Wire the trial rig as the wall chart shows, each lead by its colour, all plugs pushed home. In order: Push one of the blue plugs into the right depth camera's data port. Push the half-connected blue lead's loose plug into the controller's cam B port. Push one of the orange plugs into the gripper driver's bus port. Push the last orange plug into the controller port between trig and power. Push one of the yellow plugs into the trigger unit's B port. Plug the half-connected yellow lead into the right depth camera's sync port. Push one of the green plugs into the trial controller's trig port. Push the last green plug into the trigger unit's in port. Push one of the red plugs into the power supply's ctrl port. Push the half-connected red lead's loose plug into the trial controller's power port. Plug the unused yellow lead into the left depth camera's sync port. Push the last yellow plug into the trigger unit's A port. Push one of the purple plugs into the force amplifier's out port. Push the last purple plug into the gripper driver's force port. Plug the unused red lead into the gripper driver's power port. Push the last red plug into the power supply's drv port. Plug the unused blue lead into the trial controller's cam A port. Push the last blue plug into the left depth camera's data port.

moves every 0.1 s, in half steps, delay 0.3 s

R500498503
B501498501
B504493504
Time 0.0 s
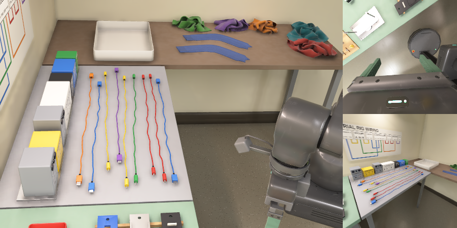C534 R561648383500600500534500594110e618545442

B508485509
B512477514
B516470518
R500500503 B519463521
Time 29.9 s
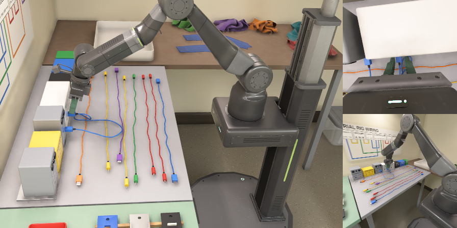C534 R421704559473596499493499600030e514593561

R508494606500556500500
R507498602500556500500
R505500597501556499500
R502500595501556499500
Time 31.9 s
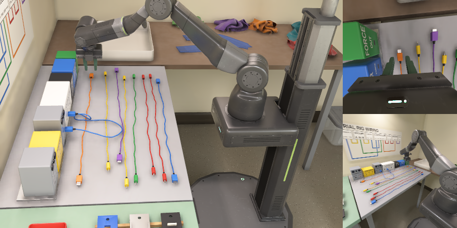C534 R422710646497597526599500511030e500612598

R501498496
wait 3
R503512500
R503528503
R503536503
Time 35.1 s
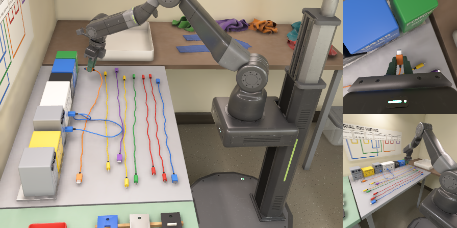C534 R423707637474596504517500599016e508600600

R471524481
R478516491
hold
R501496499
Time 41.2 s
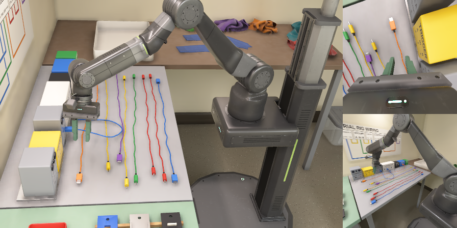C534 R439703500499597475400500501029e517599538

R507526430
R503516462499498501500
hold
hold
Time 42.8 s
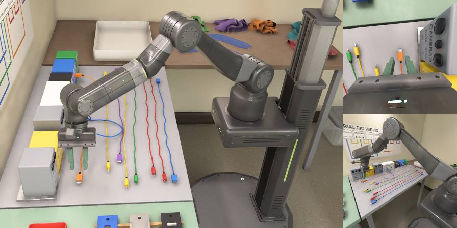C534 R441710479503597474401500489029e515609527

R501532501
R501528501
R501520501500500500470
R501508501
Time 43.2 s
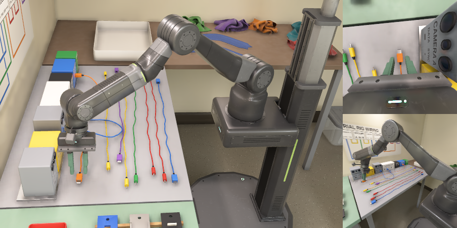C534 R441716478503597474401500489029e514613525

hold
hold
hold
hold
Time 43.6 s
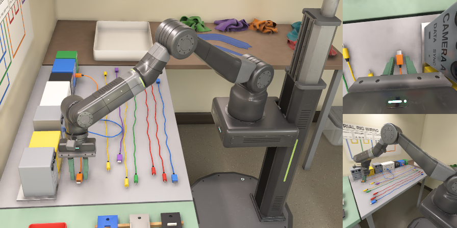C534 R441720478503597474401500489021e513614525

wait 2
R505466513500504500500
R505436527500510500500
R505420559499526501500
R503430588500540500500
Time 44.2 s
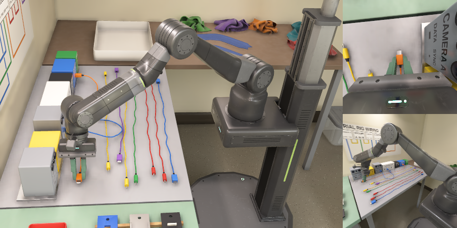C534 R441718479503597475401500490016e514613525

R501444610500548500500
R499462619500554500500
R497474620500558500500
R497482618500560500500
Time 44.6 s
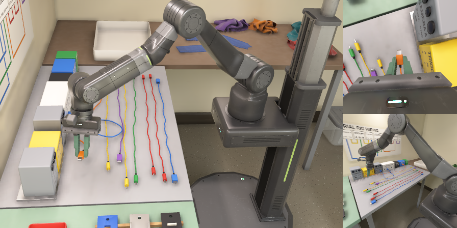C534 R442703496496596474401500516016e519597537

R497488618500560500500
R494490618501560499500
R493494616501560499500
R492496618501558501500
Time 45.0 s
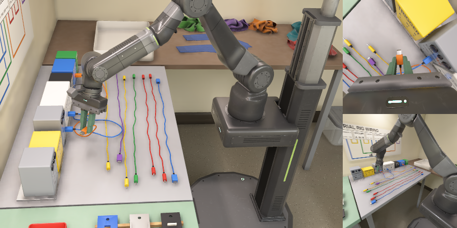C534 R441699521485596478418500557016e524588549

R490498622501558501500
R488498625501558501500
R481504624500554500500
R470510617500548500500
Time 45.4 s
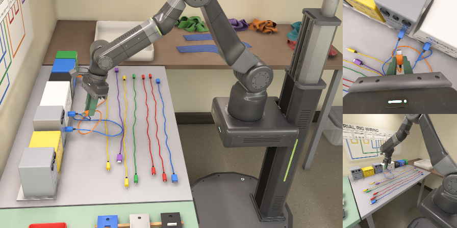C534 R439698546477596486450500587016e525584559

R460534593503538500500
R453552563501524501500
R456556530501512501500
R464542510
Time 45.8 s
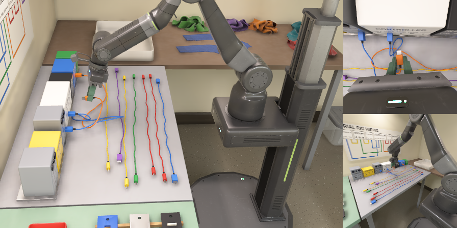C534 R432702571474596495483500599016e519587568

R479522499
hold
hold
R503498500
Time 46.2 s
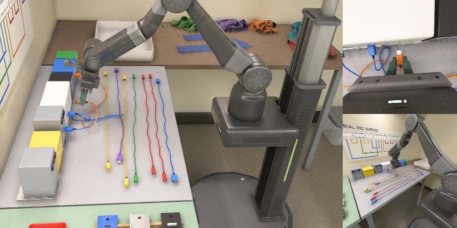C534 R424711574474596497489500599016e511595568

hold
hold
R501500499
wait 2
R503498500
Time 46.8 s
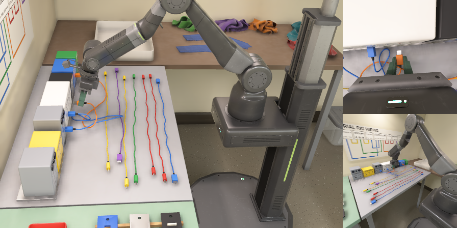C534 R424711574473596497489500599016e511595568

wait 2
R499498499
R496498499
R490498499
R490498499
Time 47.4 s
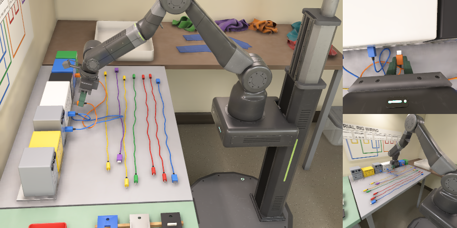C534 R424711574473596497489500599016e511595568

R490498499
R490498499
R490498499
R490498499
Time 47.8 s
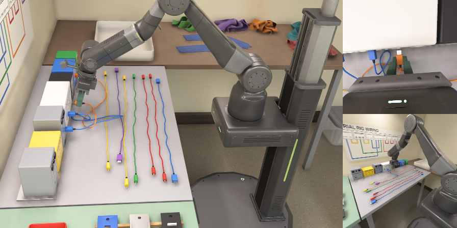C534 R422711574473596497489500599016e509597568

R490498499
R490498499
R487498499
R487498499
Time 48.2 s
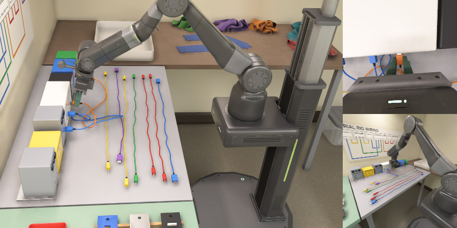C534 R420711574474597497489500599016e508598568

R483498498
R480498498
R486498498
R496498499
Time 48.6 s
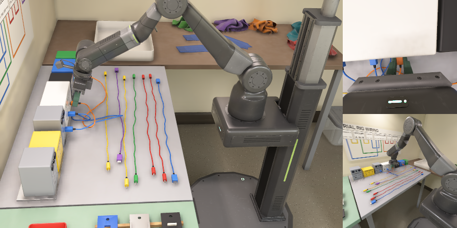C534 R418711573475597497489500599016e507600568

R500498500
hold
hold
R503498500500500500500
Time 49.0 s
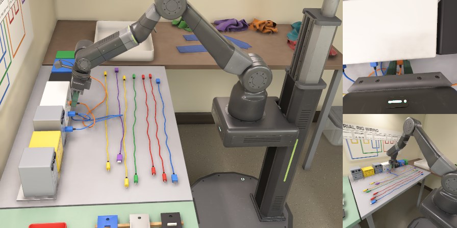C534 R417711573474597497489500599016e507600568

hold
hold
hold
R503498500500500500510
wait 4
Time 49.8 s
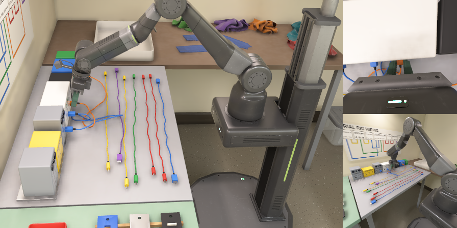C534 R417711573474597497489500599016e507599568

hold
R500498500
hold
hold
R501484501499500501500
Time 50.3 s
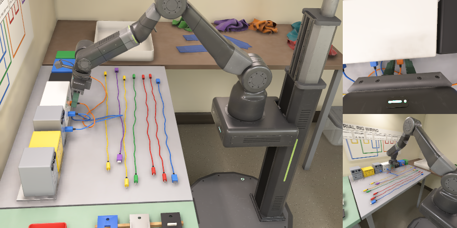C534 R418711573474597497489500599026e507599568

R504468498499498501500
R526454481499492501500
R548452457500482500500
R562462430500466500500
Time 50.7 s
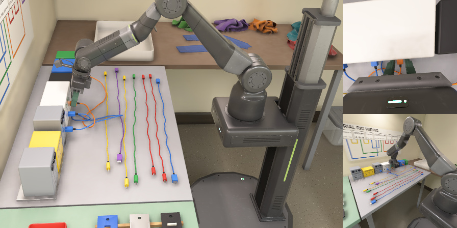C534 R417708573474596497488500599026e509598568

R566480411500452500500
R560492406500446500500
R553494407501444499500
R549496412501444499500
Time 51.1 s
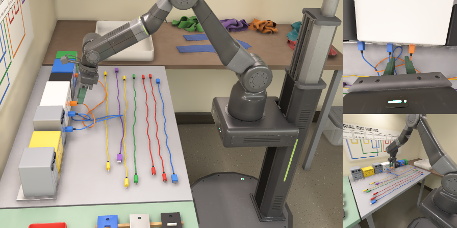C534 R429701560475596491466500594026e518588564

R545498413499444499500
R544500415499442499500
R542500416500442500500
R542502416500444500500
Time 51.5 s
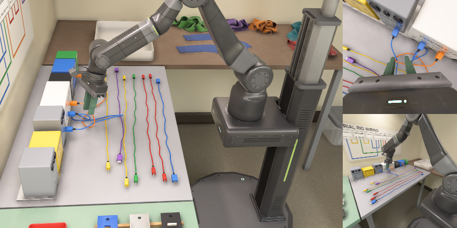C534 R440700540481596482431500572026e523585557

R544504415499444499500
R545508411499444499500
R546512409500444500500
R547518405500446500500
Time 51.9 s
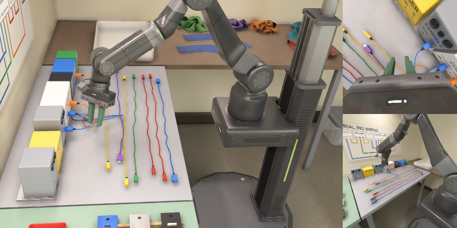C534 R449701522490597476407500537026e526586550

R548524408500452500500
R541530421500466500500
R532530439499480499500
R519520468499490499500
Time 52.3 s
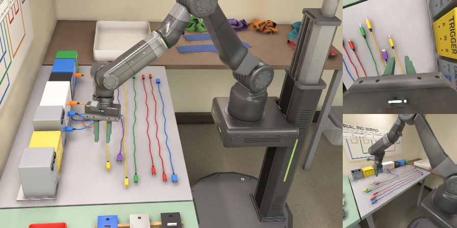C534 R458705502500597475400500498026e527589540

R508506491
hold
hold
hold
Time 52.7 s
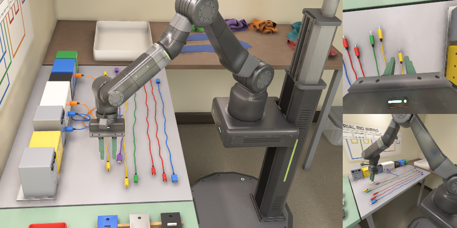C534 R463710493503597475401500488026e527592534

hold
hold
R502498504
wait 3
R499512501499496501500
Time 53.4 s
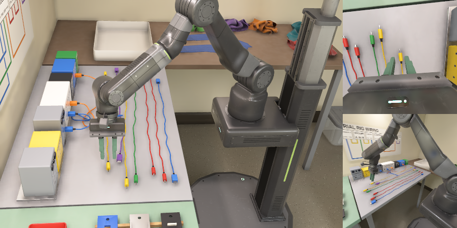C534 R463710493503597474401500488026e527592535

R499528501499494501500
R499536501500496500500
R499534501
R501528501
R503520503500500500473
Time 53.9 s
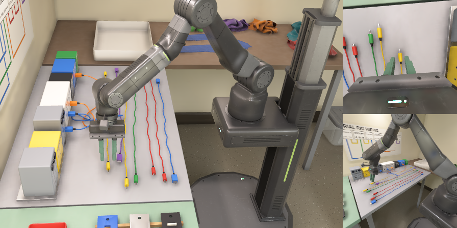C534 R462714493504597474401500485026e524595533

R501508501
hold
hold
hold
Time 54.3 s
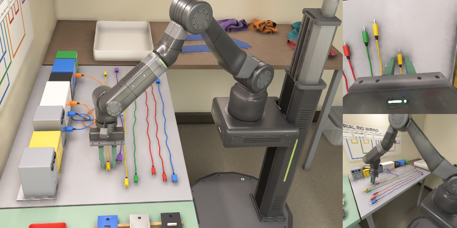C534 R462719493504597474401500485026e522597532

hold
hold
hold
R497476506500512500500
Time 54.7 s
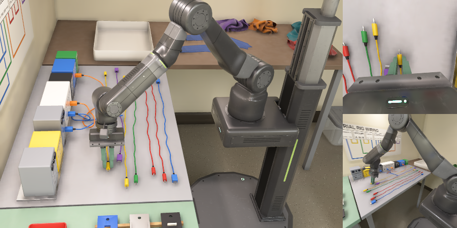C534 R462719493504597474401500485011e522597532

R492454509500526500500
R486450512499542501500
R481464512500552500500
R476474514500558500500
R472478515500558500500
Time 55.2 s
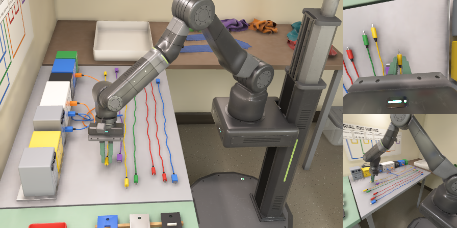C534 R460712494499597474400500503011e525593535

R472482518499558501500
R472488518499558501500
R474492517501558501500
R472492518501558501500
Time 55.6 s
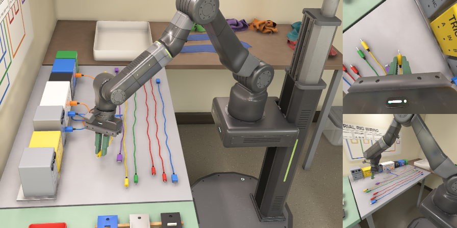C534 R454708497488596476410500545011e527590536

R472494518500560500500
R471496519499560501500
R468498520499558501500
R467500521500558500500
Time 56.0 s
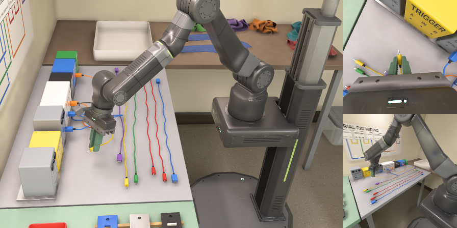C534 R448707501479597484438500578011e527591536

R461504521500556500500
R457510520500548503500
R454518514500530503500
R456522509
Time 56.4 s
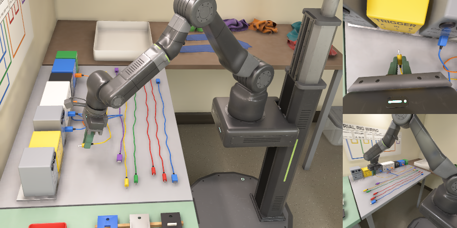C534 R440707505475597494476500597011e524594535

R472514504
hold
hold
hold
